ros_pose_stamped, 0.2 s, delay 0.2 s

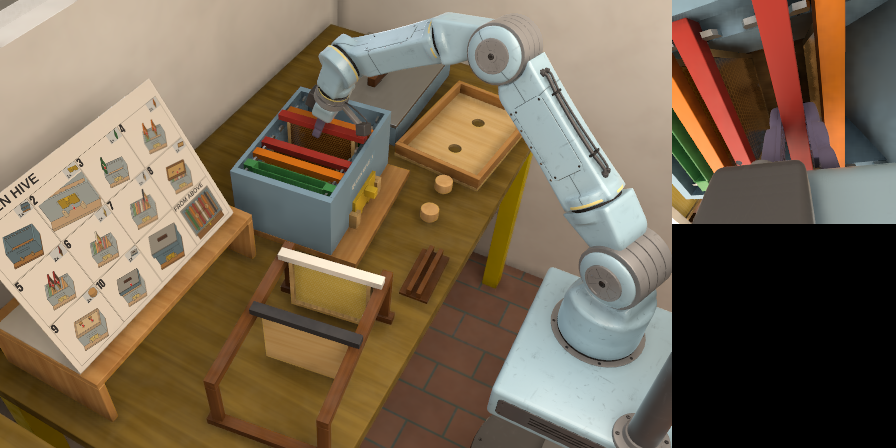R 711 -110 171, 30 3 -95, 8 -100 0, 19. Camera 94 917 1125, 34 -61 -72, -87 -49 0
pose: {position: {x: 0.7114, y: -0.1097, z: 0.1709}, orientation: {x: -0.987, y: -0.040, z: -0.154, w: 0.007}}
gripper: {position: 0.0193}

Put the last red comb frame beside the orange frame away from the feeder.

pose: {position: {x: 0.7123, y: -0.1092, z: 0.1613}, orientation: {x: -0.987, y: -0.040, z: -0.154, w: 0.007}}
gripper: {position: 0.0139}
